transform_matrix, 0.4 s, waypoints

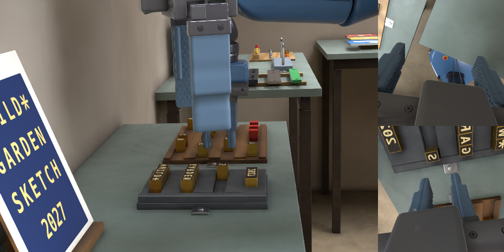R 454 -168 886, 1 0 -100, 97 -26 1, 28. L 550 265 1028, 0 0 -100, 0 -100 0, 94. Base. Camera 630 779 1125, -13 -97 -22, -99 14 -5
right matrix: 0.257 0.966 0.005 0.454 0.966 -0.257 -0.001 -0.168 0.000 0.005 -1.000 0.886; gripper: 0.028
left matrix: 1.000 0.000 -0.001 0.550 0.000 -1.000 -0.001 0.265 -0.001 0.001 -1.000 1.028; gripper: 0.094
base: 0.000 0.000 0.000

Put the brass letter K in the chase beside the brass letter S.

right matrix: 0.258 0.966 0.005 0.442 0.966 -0.258 -0.004 -0.264 -0.002 0.006 -1.000 0.886
left matrix: 1.000 0.000 0.000 0.550 0.000 -1.000 0.000 0.265 0.000 0.000 -1.000 1.028
